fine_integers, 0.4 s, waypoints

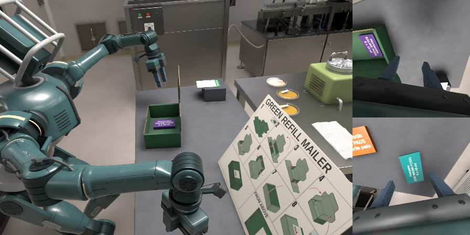R 525 -513 82, -11 -8 -99, 53 -85 0, 80. L 497 237 141, 19 -9 -98, 40 92 -1, 52. Base. Camera 522 -849 648, 2 84 -55, 100 -6 -5
52465,-51327,8212,29713,8602,-2032,7964,49742,23720,14146,5920,28717,-738,5192,0,0,0

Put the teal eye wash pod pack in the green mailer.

52653,-52275,7089,29596,8685,-1964,7964,49771,23720,14116,5920,28721,-740,5192,0,3,0
